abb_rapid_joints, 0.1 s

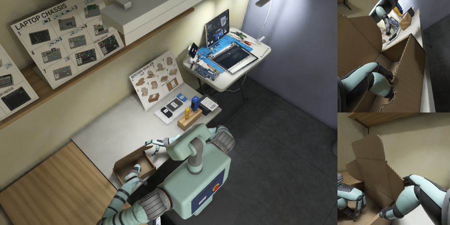R joints 24 42 -50 122 18 -36 88, 403 -9 114, 8 74 -67, 93 18 31, 56, tips 13 6 105, 19 76 105, 4 73 105. L joints 29 53 -59 121 34 -48 46, 378 104 14, 10 -12 -99, -69 71 -15, 0, tips 12 -39 100, 19 -41 105, 3 -38 103. Torso joints 250. Base. Camera -245 435 1597, 43 -40 -81, -68 -74 1
T_ROB_R: MoveAbsJ [24.4,42.0,-49.7,122.2,18.3,-36.2,88.2], vmax, fine, tool0;
T_ROB_R: g_MoveTo 56.0;
T_ROB_R: Set_thumb [12.8,5.9,104.6];
T_ROB_R: Set_index [18.9,76.1,105.3];
T_ROB_R: Set_middle [3.6,72.9,105.5];
T_ROB_L: MoveAbsJ [29.4,53.1,-59.3,120.7,34.1,-48.4,46.2], vmax, fine, tool0;
T_ROB_L: g_MoveTo 0.0;
T_ROB_L: Set_thumb [12.0,-39.5,100.3];
T_ROB_L: Set_index [19.4,-40.6,104.9];
T_ROB_L: Set_middle [3.0,-37.7,103.4];
Set_torso [249.6];
Set_base [0.0,0.0,0.0];

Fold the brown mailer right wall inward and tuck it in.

T_ROB_R: MoveAbsJ [22.0,48.5,-47.9,125.9,19.7,-32.8,87.6], vmax, fine, tool0;
T_ROB_R: g_MoveTo 51.0;
T_ROB_R: Set_thumb [12.9,5.8,104.6];
T_ROB_R: Set_index [18.9,66.1,105.3];
T_ROB_R: Set_middle [3.0,72.3,105.5];
T_ROB_L: MoveAbsJ [29.3,52.5,-59.9,119.3,33.7,-47.8,45.7], vmax, fine, tool0;
T_ROB_L: g_MoveTo 0.4;
T_ROB_L: Set_thumb [9.0,-36.6,99.5];
T_ROB_L: Set_index [21.2,-47.3,107.3];
T_ROB_L: Set_middle [3.2,-41.2,105.3];
Set_base [0.0,-0.1,0.0];
